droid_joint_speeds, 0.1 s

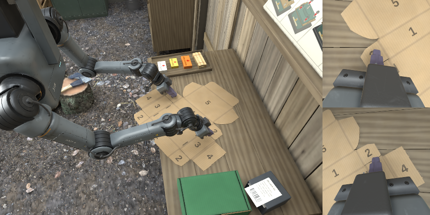R joints 26 -4 -8 73 -2 -64 1, 694 -139 55, 58 11 -81, 17 -98 -1, 0. L joints 9 14 -18 98 -22 -65 34, 570 163 25, 58 -10 -81, -17 -98 -1, 0. Torso joints 489. Base. Camera 434 -738 989, 4 65 -76, 99 -12 -5

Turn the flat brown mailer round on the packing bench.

[0.74, -0.20, -0.12, -1.43, 0.14, 0.67, 0.08, 1.00, 0.00, 0.00, -0.01, 0.00, 0.01, 0.00, 0.00, 1.00, -0.001, 0.000, 0.000, 0.00]
